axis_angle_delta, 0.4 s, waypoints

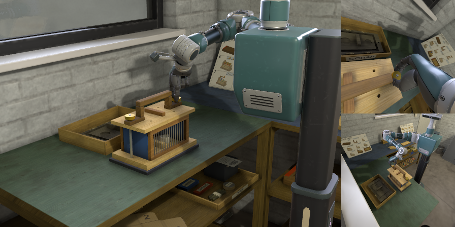R 454 -157 1038, 1 0 -100, 65 -76 1, 22, tips 16 29 124, 24 64 125, 7 67 125, -10 43 56, -22 42 51. Base. Camera -316 1100 1486, 50 -80 -33, -85 -53 -1

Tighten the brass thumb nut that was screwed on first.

position: -0.1 0.0 0.1; rotation: -0.03 0.13 0.99 2.1; gripper: 0.7; thumb: 0.4 2.9 -1.2; index: -0.2 -1.4 -0.5; middle: -0.1 -1.7 -0.8; ring: 0.0 0.0 0.0; little: 0.1 -0.1 0.1
base: 0.0 0.0 0.0
